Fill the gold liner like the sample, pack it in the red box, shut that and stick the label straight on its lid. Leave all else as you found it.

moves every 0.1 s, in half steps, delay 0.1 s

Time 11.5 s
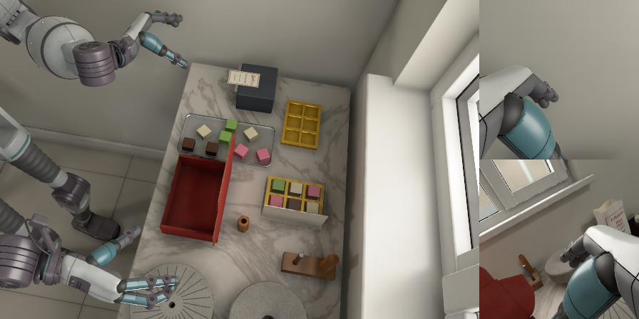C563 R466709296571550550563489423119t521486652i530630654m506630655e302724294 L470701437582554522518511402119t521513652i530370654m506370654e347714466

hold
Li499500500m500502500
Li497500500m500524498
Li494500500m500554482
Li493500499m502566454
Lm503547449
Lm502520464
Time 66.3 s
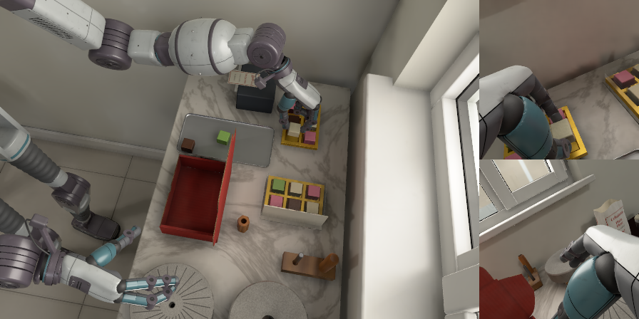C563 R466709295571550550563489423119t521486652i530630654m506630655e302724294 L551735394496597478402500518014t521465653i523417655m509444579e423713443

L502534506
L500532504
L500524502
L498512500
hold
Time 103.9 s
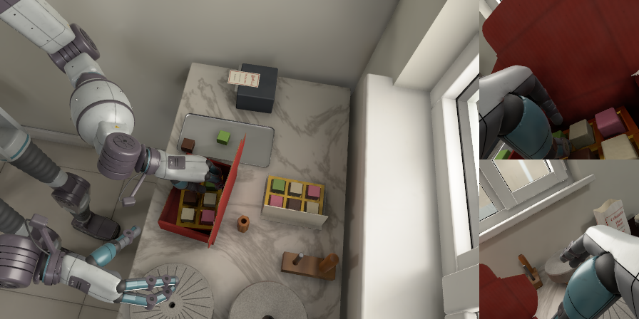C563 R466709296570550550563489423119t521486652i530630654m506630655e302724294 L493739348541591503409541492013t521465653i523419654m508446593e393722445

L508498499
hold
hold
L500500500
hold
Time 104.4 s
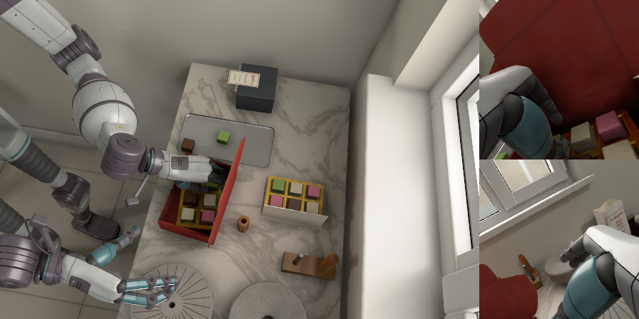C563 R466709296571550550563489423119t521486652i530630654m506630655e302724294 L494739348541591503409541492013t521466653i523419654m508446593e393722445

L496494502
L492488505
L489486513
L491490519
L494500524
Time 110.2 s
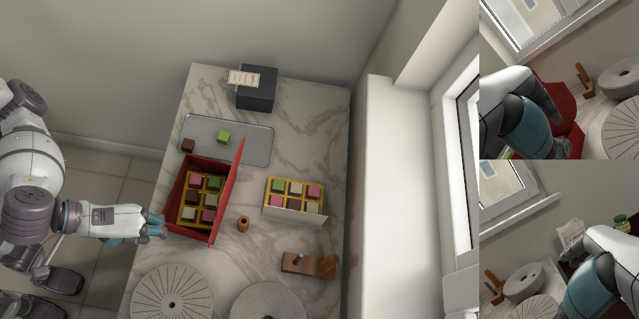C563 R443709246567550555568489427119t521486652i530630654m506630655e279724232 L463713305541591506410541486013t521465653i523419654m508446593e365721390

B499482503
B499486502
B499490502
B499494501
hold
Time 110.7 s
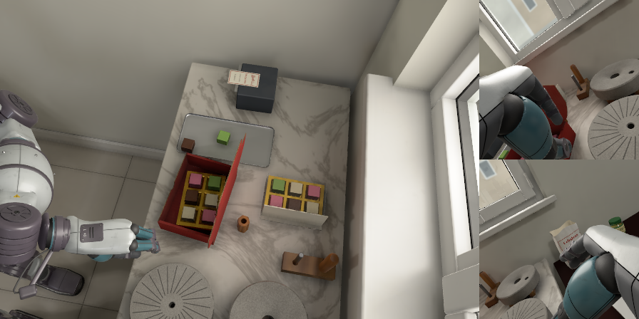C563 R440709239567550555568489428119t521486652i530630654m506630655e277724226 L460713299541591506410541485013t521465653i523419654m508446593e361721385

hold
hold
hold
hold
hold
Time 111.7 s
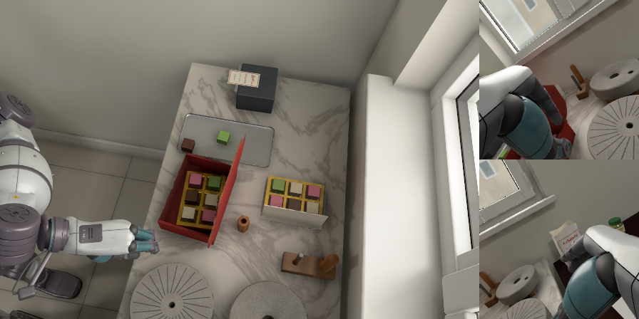C563 R440709239567550555568489428104t521486652i526629653m505592647e277724226 L460713299541591506410541485013t521465653i523419654m508446593e361721385

Rm503476457
hold
Rm500499494
hold
R504498503500498502500t500503501i499489502m500500499 L504496501t500504500i500497500
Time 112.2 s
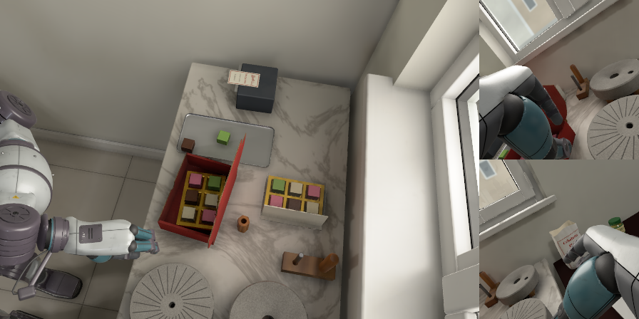C563 R440709239567550555568489428086t521486652i522629653m509555594e277724226 L460713299541591506410541485013t521465653i523419654m508446593e361721385

R511496508499496504500t500507501i499486502 L512488500502502500500
R528490516499490510500t500509501i500485501 L529476498502506502500
R545484525498484516500t500510500i500488500 L549462499503510505500t500501500
R557474535495476521500t500510500i500489500 L566444502505512507500
R564464542490472527500t500511500i500490500 L576430503509514507500e598468492
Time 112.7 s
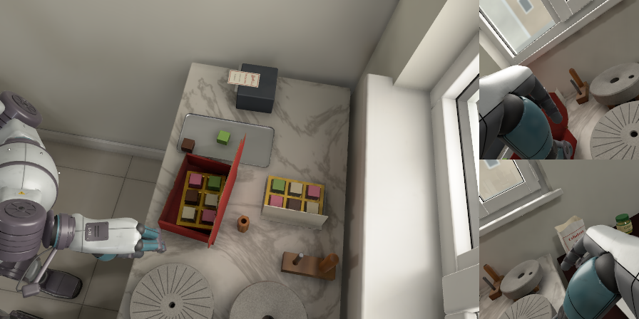C563 R446707244558556559575494434064t522498653i521610654m509555593e293725216 L466706299540592506409540491018t521469653i523416654m508446593e372719383

R564452546484468528500t500511500i500490500 L580420508511518510500e610458496
R561442550480466525500t500511500i500490500 L579414514512520512500e611450498
R559438553475470520500t500511500i501489500 L575414523516522517500
R558432555468474513500t500511500i501489500 L572412533519526519500
R557436563465482505500t500511500i501490500 L572422547523528524500
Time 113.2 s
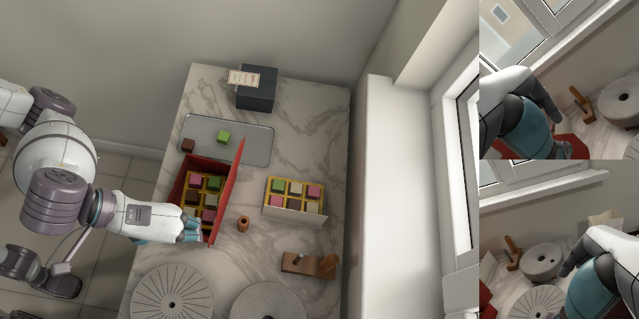C563 R461695256528575559589502455039t522515653i522593654m509555593e335716202 L486686302531594512405530511018t521469653i523416655m508446593e400705382

R556442571464490495500t500510500i500496500 L572436561524530528500
R555454577466500487500t500510500i500497500 L574454572520532529500
R554460583467506479500t500501500i500498500e589468525 L577472578513534524500
R552468587467512475500t501511498i502485497m500500497e583460512 L581490581502530514500
R552472587470514469500t500501500i500499500m500500499e581452502 L585504577493526507500
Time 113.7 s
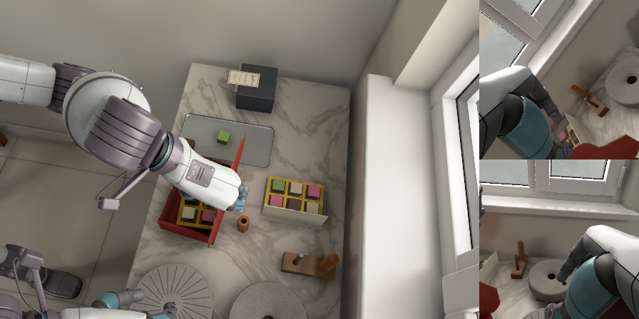C563 R476683274534588534590481460023t522527653i523585654m509555593e362706207 L505674320515596524409504540018t521469653i523416655m508446593e417688391

R554476585474512468500t500503500m500500501e569464523 L586516576486522498500
R557480581479510466500t500507499i500496499m500499500e554480544 L584528577481520491500
R559482582481506465500t500499501i500503501m500500501e542492557 L577540582476518486500
R561482580481500465500t500503500i500498500e537490552 L568546587470514483500
R561490580481494465500t499497501i499506501e532488543 L553562589468510481500
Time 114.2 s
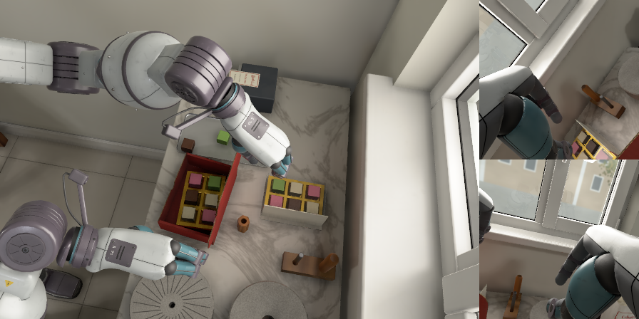C563 R492677294560579511576448461015t522533653i523581654m509554592e377700217 L526679339521598506418514556018t521469653i523416655m508446593e410687402

R559494580481490467500e531484537 L539572589470506481500
R555498581481488467500e529482533 L521582588472502484500
R553502581478484468500t500499500e530480527 L507586588472498488500
R545510576478482472500e527482522 L496582584475494490500
R539512566481482477500e524482518 L489572575481494491500
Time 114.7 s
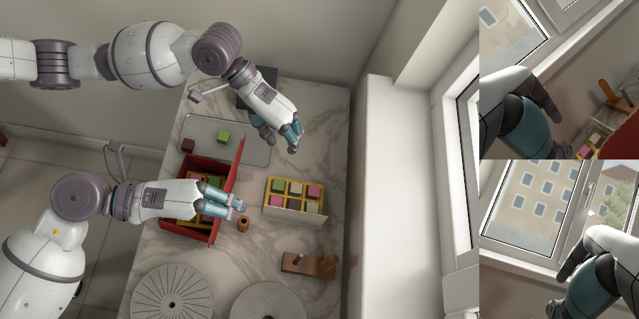C563 R507675314579561505560423481018t521531653i523585655m509555593e385695226 L534698360532593480423538552018t521469653i523416655m508446593e393697408

R527510551486484484500 L490554555485494492500
R520506531492488489500 L492536537491496495500
R510506516495492495500 L495520518
R503504507498496498500 L497508506
R502502500
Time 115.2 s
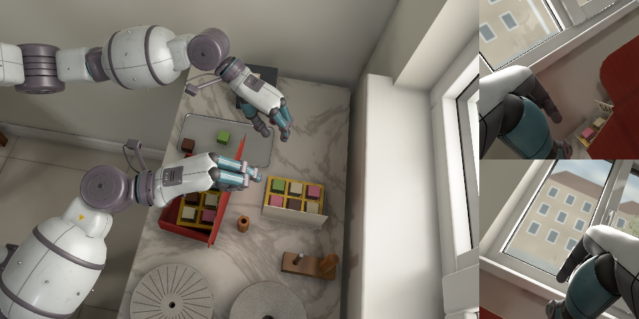C563 R513677325585552507553415495018t521531653i523585655m509555593e388693228 L532708370537589473424546545018t521469653i523416655m508446593e385700409

hold
L500500500
R496504501
R488510502
R479516507500498500500
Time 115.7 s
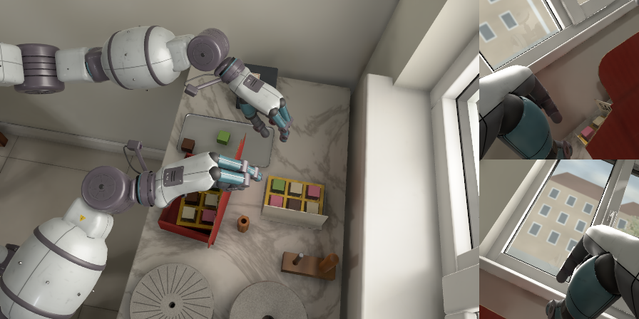C563 R512677325585552508552415495018t521531653i523585655m509555593e387693228 L532708370537589473424546545018t521469653i523416655m508446593e385700409

R470522510 L500500500
R464522511500498500500e483516493
R462518511e485514494
R468522509
R474540508
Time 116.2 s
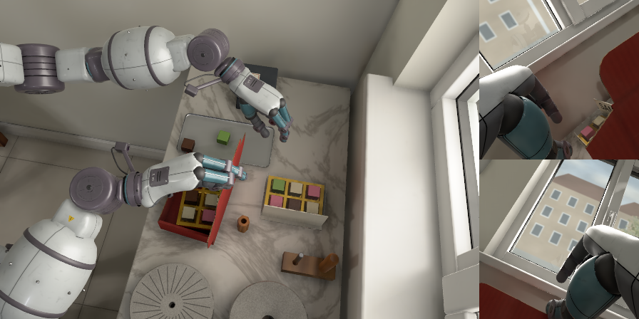C563 R504682327585552509552415495016t522534653i523585655m509555593e383697227 L532708370537589473424546545018t521469653i523416655m508446593e385700409

R485558504t500495501
R498574502t500487502e479520503
R502568498t499477505e486514500
R499534496t498472506
R485480480t498483502
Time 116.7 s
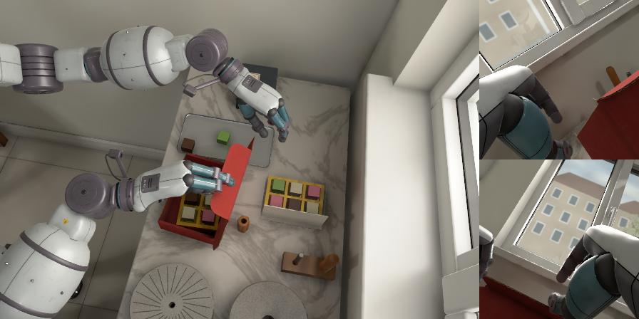C563 R500694328585552509553415495017t522533653i523585655m509555593e378702227 L532709370537589473424546546018t521469653i523416655m508446593e385701409

R470458457t498489501
R468462429t499495500e482494431
R477474408t499500500e477490414
R503502399499502510500t500506500e482484416
R534526410498502526500t500509499e503472438
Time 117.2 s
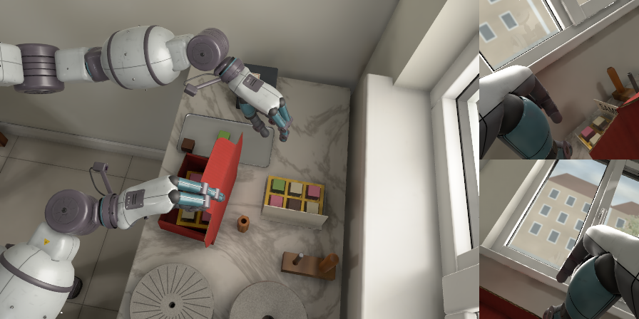C563 R494686312585553509553415495028t521521654i523585655m509555593e374700210 L532707370537589473424546545018t521469653i523416655m508446593e385700409

R557540428496504540500t501508499e529458458
R565548443495504548500t500506499e546450477
R553560459495504550500e546454491
R534564477497504546500e542464504
R515556492496504538500e530474513
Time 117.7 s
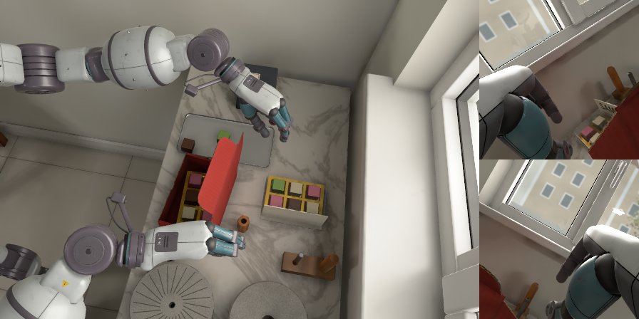C563 R507700296560580504580440495019t521531653i523585655m509555593e383689205 L532708370537589473424546545018t521469653i523416655m508446593e385700409

R504544499498502528500e520486513
R502520502498502516500e513492510
R500510500e505496505
hold
hold
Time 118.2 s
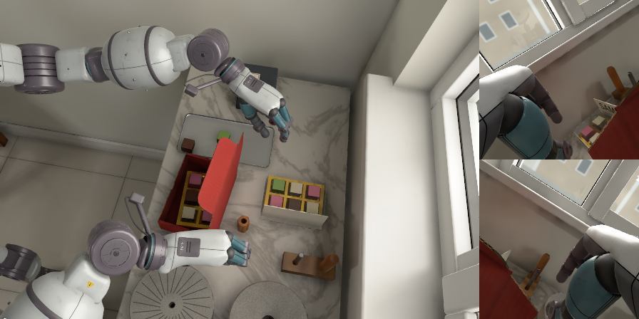C563 R507708295546589502589454494018t521531653i523585655m509555593e386687207 L532708370537589473424546545018t521469653i523416655m508446593e385700409

hold
hold
R495500507 L490500497
R488502514 L479498495500498500500
R477504521 L465498491
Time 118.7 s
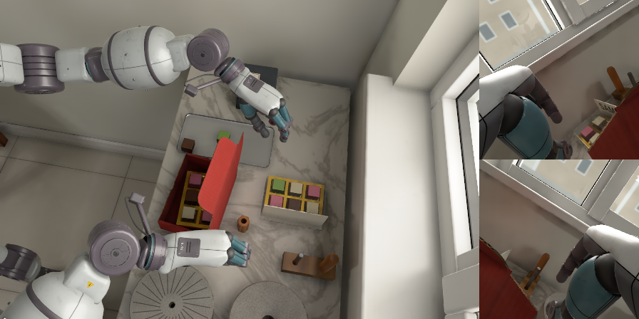C563 R507708296546589502589454494018t521531653i523585655m509555593e385688208 L531708370537589473424546545018t521469653i523416655m508446593e383701409

R470504524 L455496491500498500500
R468502526 L453498493
R468500526500502500500e495512509 L456502495
R470500528500510500500e498514524 L458502496500494500500
R471500534502518500500t502500500e501518545 L459502492500488502500
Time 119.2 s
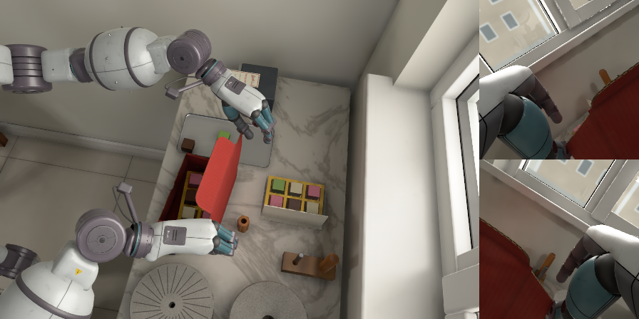C563 R499709302546589501588454493018t519531653i523585655m509555593e383692211 L520707369538589474423546544018t520469653i523416655m508446593e373704411

R473498543500522500500 L456500481498480502500t503499500
R479498547500520500500t506500500 L455500477500476500500t505499500
R484504550 L456504467500482500500t504499500
R487506547498500498500t504501500 L463504464500496500500t504499500
R481508534497482493500t503501501 L465508475498516498500
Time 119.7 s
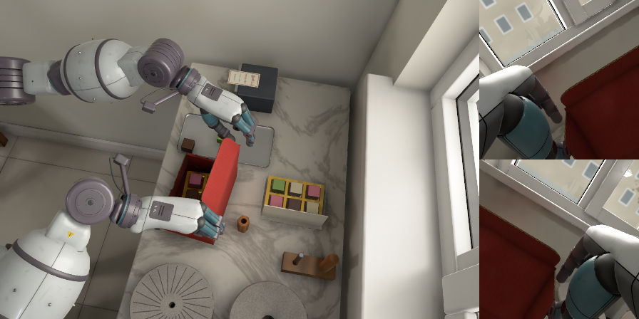C563 R493709312546589496587454482018t522531653i523585655m509555593e384695224 L509707363541589479417546532018t521469653i523416655m508446593e362712405

R475510520497470491500e485500453 L465512493499530496500
R474510510499472492500e486496447 L469510503496530497500
R483506508501480494500t501500500 L479506503496522499500
R491504505 L491504503498512500500t501500500
hold
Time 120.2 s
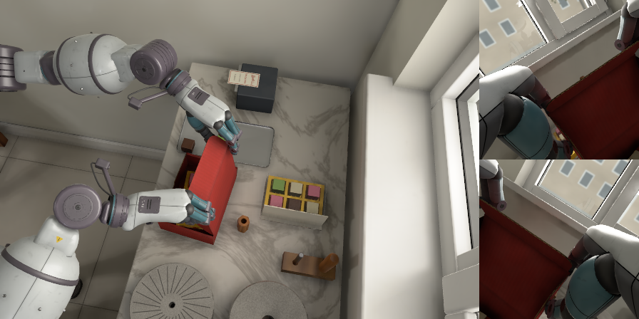C563 R488711317552585504586448499018t523532654i523585655m509555593e381695215 L502709362538587470426549547017t522468653i523416655m508446593e358706415

Rt500499500
R500500500500500500500
R498500502500498498500 L498502500500502500500t500500501
R493506503499494496500t500499500 L492506501500506498500
R485514506495488491500 L484514502499514496500
